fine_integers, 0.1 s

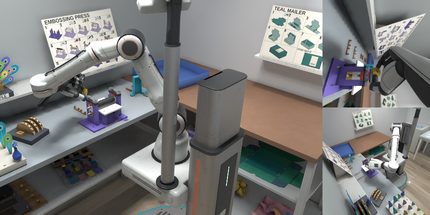R 531 95 181, -24 -78 -58, 86 -45 25, 14, tips 24 41 154, 25 90 156, 9 63 89, -14 60 80, -31 59 72. Base. Camera -752 971 889, 60 -66 -46, -73 -68 2
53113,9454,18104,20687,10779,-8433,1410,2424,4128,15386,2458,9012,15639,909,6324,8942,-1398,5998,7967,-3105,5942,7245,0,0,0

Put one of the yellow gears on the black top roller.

52044,11896,16073,18079,11437,-8854,0,2501,5074,15063,2580,8076,15273,912,6326,8934,-1415,6029,7927,-3021,5876,7241,2,1,4
